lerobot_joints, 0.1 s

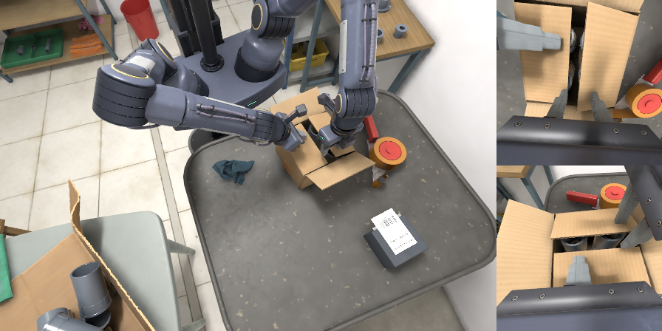R joints -3 54 32 109 -21 14 131, 393 135 151, 0 67 -74, 100 0 0, 0. L joints -5 35 0 99 -27 51 23, 477 185 164, 0 1 -100, 0 100 1, 41. Torso joints 489. Base. Camera 708 -169 867, -38 14 -91, 44 90 -5
{"right_j1.pos": -3.5, "right_j2.pos": 54.3, "right_j3.pos": 31.6, "right_j4.pos": 108.6, "right_j5.pos": -21.0, "right_j6.pos": 13.7, "right_j7.pos": 131.5, "right_grip.pos": 0, "left_j1.pos": -5.3, "left_j2.pos": 35.2, "left_j3.pos": 0.3, "left_j4.pos": 99.1, "left_j5.pos": -26.7, "left_j6.pos": 51.1, "left_j7.pos": 23.5, "left_grip.pos": 37, "t1.pos": 488.8, "forward.pos": 0.0, "left.pos": 0.0, "turn_left.pos": 0.0}

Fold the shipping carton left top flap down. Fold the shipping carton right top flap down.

{"right_j1.pos": -3.6, "right_j2.pos": 54.4, "right_j3.pos": 31.5, "right_j4.pos": 108.6, "right_j5.pos": -21.0, "right_j6.pos": 13.6, "right_j7.pos": 131.5, "right_grip.pos": 0, "left_j1.pos": -6.4, "left_j2.pos": 36.9, "left_j3.pos": 0.2, "left_j4.pos": 99.3, "left_j5.pos": -26.8, "left_j6.pos": 49.5, "left_j7.pos": 25.1, "left_grip.pos": 36, "t1.pos": 488.6, "forward.pos": 0.0, "left.pos": -0.1, "turn_left.pos": 0.0}
